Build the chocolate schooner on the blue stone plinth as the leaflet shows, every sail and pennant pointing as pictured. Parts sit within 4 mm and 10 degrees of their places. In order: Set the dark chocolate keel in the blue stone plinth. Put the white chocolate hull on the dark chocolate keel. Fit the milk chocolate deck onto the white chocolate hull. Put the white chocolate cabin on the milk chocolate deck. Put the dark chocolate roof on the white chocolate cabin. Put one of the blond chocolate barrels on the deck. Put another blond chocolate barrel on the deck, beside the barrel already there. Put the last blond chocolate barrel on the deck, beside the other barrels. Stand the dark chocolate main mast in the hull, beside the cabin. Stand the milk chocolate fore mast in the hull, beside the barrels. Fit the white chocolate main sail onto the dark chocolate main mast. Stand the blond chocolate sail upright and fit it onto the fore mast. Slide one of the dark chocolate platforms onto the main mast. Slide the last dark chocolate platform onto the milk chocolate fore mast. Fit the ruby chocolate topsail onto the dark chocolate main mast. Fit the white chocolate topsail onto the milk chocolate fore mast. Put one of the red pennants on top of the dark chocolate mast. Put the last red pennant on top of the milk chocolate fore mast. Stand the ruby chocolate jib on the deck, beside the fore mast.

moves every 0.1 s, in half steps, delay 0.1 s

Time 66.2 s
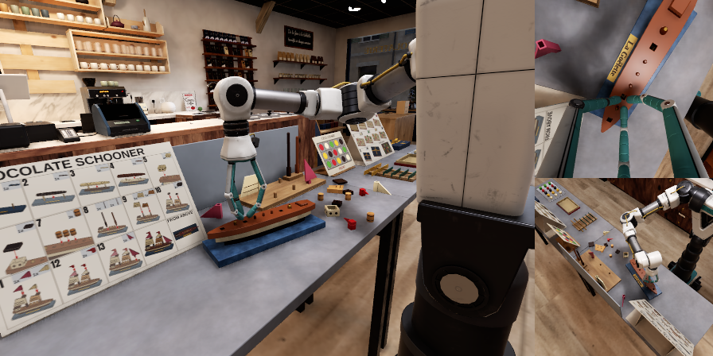C517 R482568411502600501553500415012t500487700i511506699m489507699e561503447

R499510497
R499510497
R499510497
R500508496
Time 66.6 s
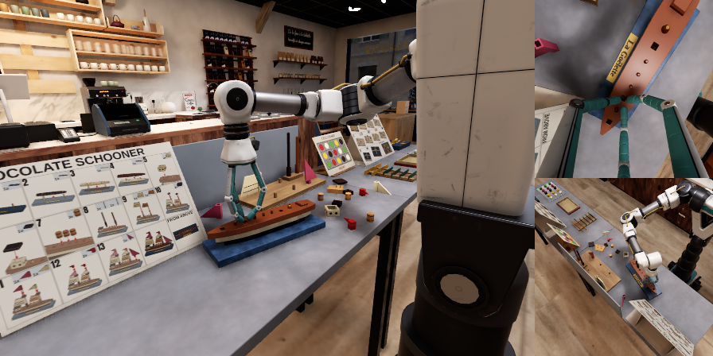C517 R482570411502600501553499415012t500487700i511506699m489507699e562504447

R500506496
hold
hold
R501490498
R501480498
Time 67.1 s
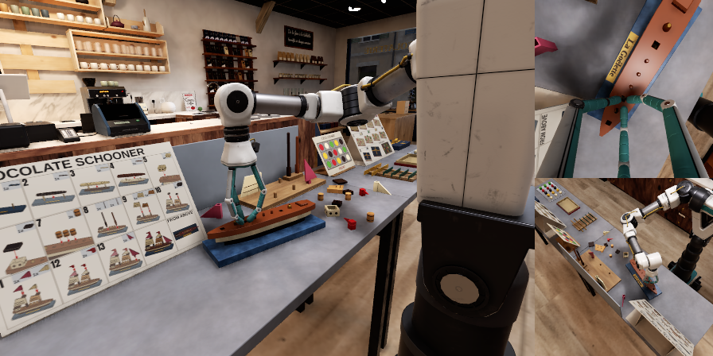C517 R482570411502600501553500415012t500487700i511506699m489507699e562504447

R501472498
R499470497
R499474497
R499480497502500501500
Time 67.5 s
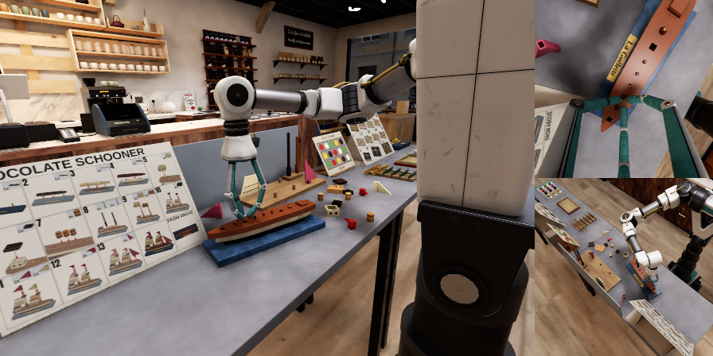C517 R482566411502600501553500415012t500487700i511506699m489507699e561502447

R499488497
hold
hold
hold
R501480498500502500500t500495499i505503500m495502500
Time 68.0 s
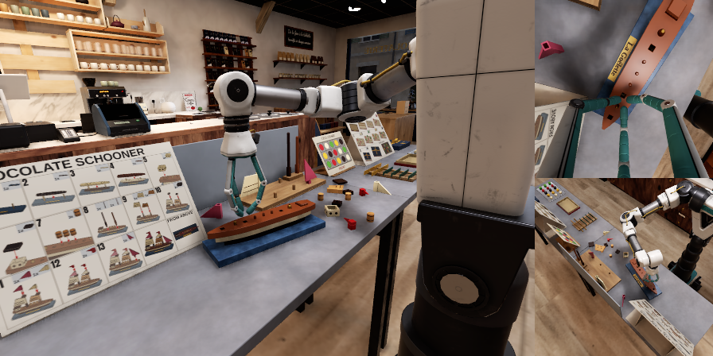C517 R482565411501600501553500415012t500487700i511506699m489507699e561502448

R506464502500504500500t500489499i510506500m490505500
R525452513500508500500t500485500i514508500m487508500
R548454528500512500500t500483500i515509500m485509500
R578460549500516500500t500486500i512507500m488507500
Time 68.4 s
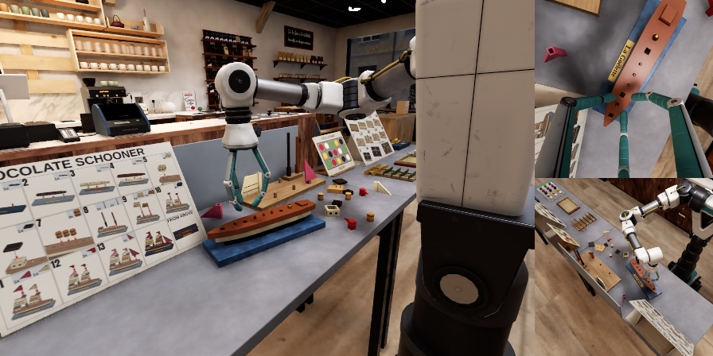C517 R486559413501600501550500413045t500471699i525514699m475514699e565499449

R598464562500520500500
R613474569500524500500
R618482572500528500500
R620496573500530500500
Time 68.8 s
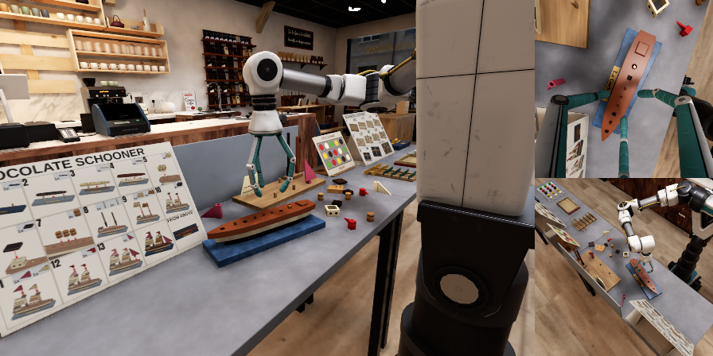C517 R503554425501600501538501408061t500463699i532518699m468518699e586495454

R617504574500532500500
R615518572498534499500
R613528571498534499500
R612540570500532500500
